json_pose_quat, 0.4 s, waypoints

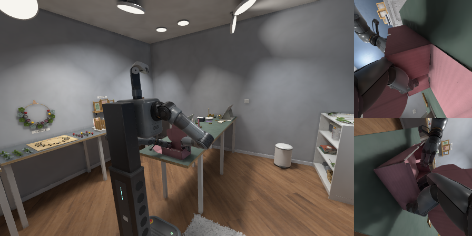R 503 -87 53, 58 -3 -81, 5 100 1, 28, tips 16 25 123, 26 71 125, 6 68 125, -14 68 121. L 512 131 52, 90 -8 -42, 9 100 0, 0, tips 19 -39 123, 24 -53 124, 6 -51 125, -14 -43 57. Base. Camera -655 -730 649, 82 53 -20, 53 -85 -4
{"right": {"position": [0.503, -0.087, 0.053], "rotation": [0.306, 0.027, 0.952, -0.006], "gripper": 0.028, "thumb": [0.016, 0.025, 0.123], "index": [0.026, 0.071, 0.125], "middle": [0.006, 0.068, 0.125], "ring": [-0.014, 0.068, 0.121]}, "left": {"position": [0.512, 0.131, 0.052], "rotation": [0.538, 0.038, 0.841, -0.023], "gripper": 0.000, "thumb": [0.019, -0.039, 0.123], "index": [0.024, -0.053, 0.124], "middle": [0.006, -0.051, 0.125], "ring": [-0.014, -0.043, 0.057]}, "base": [0.000, 0.000, 0.000]}

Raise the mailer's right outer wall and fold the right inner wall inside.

{"right": {"position": [0.504, -0.090, 0.028], "rotation": [0.304, 0.028, 0.952, -0.010], "gripper": 0.022, "thumb": [0.017, 0.029, 0.122], "index": [0.026, 0.067, 0.124], "middle": [0.006, 0.066, 0.124], "ring": [-0.014, 0.063, 0.121]}, "left": {"position": [0.510, 0.131, 0.043], "rotation": [0.553, 0.044, 0.832, -0.025], "thumb": [0.022, -0.068, 0.109], "index": [0.023, -0.038, 0.117], "middle": [0.006, -0.036, 0.116], "ring": [-0.013, -0.043, 0.057]}}
